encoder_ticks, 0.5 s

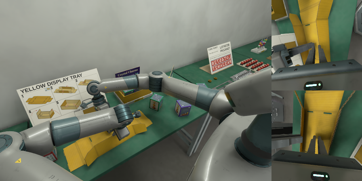R joints 82 6 -85 67 -75 100 -18, 584 40 825, -43 7 -90, 89 -14 -43, 10. L joints 96 26 -99 133 -118 86 10, 525 49 872, 44 -8 -89, -88 15 -45, 14. Torso joints 606. Base. Camera 114 292 1503, 56 -56 -61, -70 -71 0
2976,2119,1086,2811,1191,3180,1839,10,3135,2341,918,3556,707,3022,2163,14,606,0,0,2048

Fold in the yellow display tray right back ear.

3027,2153,1100,2804,1217,3223,1437,14,3210,2397,862,3522,770,2928,1714,30,607,0,0,2048
